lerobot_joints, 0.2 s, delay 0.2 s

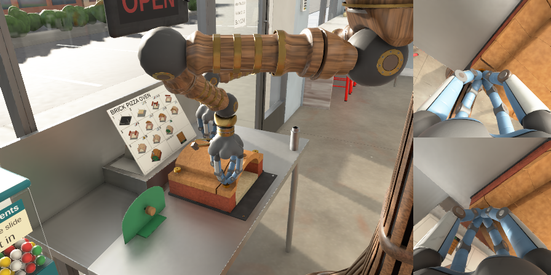R joints 35 71 -97 88 72 -82 -43, 721 -139 130, 0 1 -100, -14 99 1, 4, tips 0 -14 179, 10 -3 177, 2 10 177, -8 -1 177. L joints 36 96 -125 124 74 -58 -94, 502 136 138, 0 1 -100, 100 -8 -1, 6, tips 0 13 180, 13 0 179, 0 -13 179, -12 0 179. Torso joints 453. Base. Camera 37 1026 787, 47 -77 -43, -86 -50 -4
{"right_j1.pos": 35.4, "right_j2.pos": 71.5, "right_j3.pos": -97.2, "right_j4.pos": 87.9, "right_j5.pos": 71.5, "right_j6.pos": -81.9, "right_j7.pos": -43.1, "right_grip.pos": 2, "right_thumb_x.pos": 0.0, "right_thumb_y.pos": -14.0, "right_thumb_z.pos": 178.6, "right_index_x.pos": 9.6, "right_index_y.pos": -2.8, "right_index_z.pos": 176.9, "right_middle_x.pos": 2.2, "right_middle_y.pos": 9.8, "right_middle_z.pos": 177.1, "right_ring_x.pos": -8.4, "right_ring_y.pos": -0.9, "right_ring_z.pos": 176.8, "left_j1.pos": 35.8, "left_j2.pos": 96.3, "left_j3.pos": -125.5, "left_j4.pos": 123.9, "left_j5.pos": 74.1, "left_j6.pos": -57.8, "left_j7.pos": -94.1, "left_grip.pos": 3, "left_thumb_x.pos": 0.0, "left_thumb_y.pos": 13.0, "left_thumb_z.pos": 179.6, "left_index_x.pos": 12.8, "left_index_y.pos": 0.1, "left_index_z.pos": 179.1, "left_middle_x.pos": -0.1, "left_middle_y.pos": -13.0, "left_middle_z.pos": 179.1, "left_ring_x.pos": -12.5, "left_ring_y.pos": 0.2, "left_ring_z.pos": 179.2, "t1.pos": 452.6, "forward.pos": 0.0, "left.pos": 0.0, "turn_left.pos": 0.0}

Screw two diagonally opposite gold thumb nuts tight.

{"right_j1.pos": 35.1, "right_j2.pos": 70.6, "right_j3.pos": -97.6, "right_j4.pos": 86.7, "right_j5.pos": 70.9, "right_j6.pos": -81.2, "right_j7.pos": -43.4, "right_grip.pos": 0, "right_thumb_x.pos": 0.0, "right_thumb_y.pos": -9.1, "right_thumb_z.pos": 178.6, "right_index_x.pos": 8.5, "right_index_y.pos": 0.1, "right_index_z.pos": 178.9, "right_middle_x.pos": 0.1, "right_middle_y.pos": 7.6, "right_middle_z.pos": 179.0, "right_ring_x.pos": -7.5, "right_ring_y.pos": 0.1, "right_ring_z.pos": 178.8, "left_j1.pos": 37.6, "left_j2.pos": 93.0, "left_j3.pos": -123.8, "left_j4.pos": 123.2, "left_j5.pos": 72.6, "left_j6.pos": -60.6, "left_j7.pos": -69.9, "left_grip.pos": 2, "left_thumb_x.pos": 0.0, "left_thumb_y.pos": 10.5, "left_thumb_z.pos": 179.3, "left_index_x.pos": 10.9, "left_index_y.pos": 0.1, "left_index_z.pos": 178.9, "left_middle_x.pos": -0.1, "left_middle_y.pos": -10.9, "left_middle_z.pos": 178.8, "left_ring_x.pos": -10.5, "left_ring_y.pos": 0.4, "left_ring_z.pos": 179.0, "t1.pos": 451.8, "forward.pos": -0.1, "left.pos": 0.0, "turn_left.pos": 0.0}
